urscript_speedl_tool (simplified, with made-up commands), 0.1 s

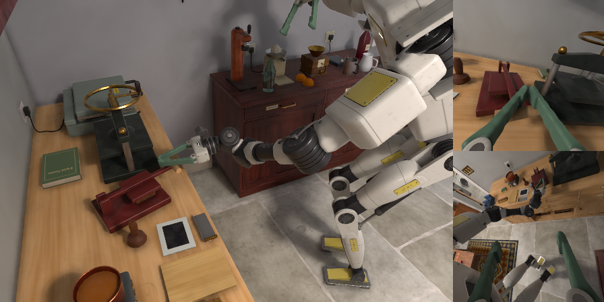R 255 315 1178, -32 73 -61, -57 37 74, 124. L -232 670 856, -95 17 -26, -27 -8 96, 0. Camera 770, 0 59 81, 100 1 0

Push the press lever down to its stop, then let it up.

right: speedl(in_tool([0.000, 0.000, 0.000, 0.00, 0.00, 0.00]), a=5)
right: rq_move(0)
left: speedl(in_tool([0.012, 0.001, -0.001, 0.00, 0.00, 0.00]), a=5)
left: rq_move(254)
